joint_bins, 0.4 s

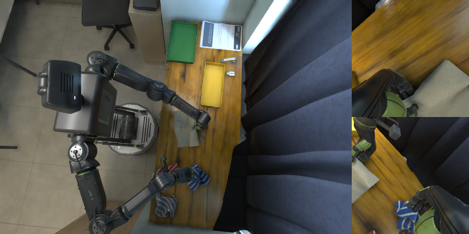R joints 93 67 -96 109 -110 55 -146, 510 -286 900, -1 0 -100, 97 25 -1, 46, tips 15 16 124, 21 77 125, 4 77 125, -13 78 122, -28 79 109. L joints 74 -14 -58 18 49 -83 33, 576 -24 780, -56 -3 -83, -83 -5 56, 16, tips 15 -34 123, 21 -64 124, 4 -67 124, -12 -63 121, -28 -66 110. Torso joints 354. Base. Camera 467 -190 1922, -2 20 -98, 100 8 0

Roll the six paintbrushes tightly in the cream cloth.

128 128 128 128 127 128 128 122 128 128 128 128 128 128 128 128 128 128 128 128 128 128 128 131 123 136 115 124 129 121 12 129 123 127 128 132 127 128 132 128 128 130 128 128 130 128 129 128 128 128
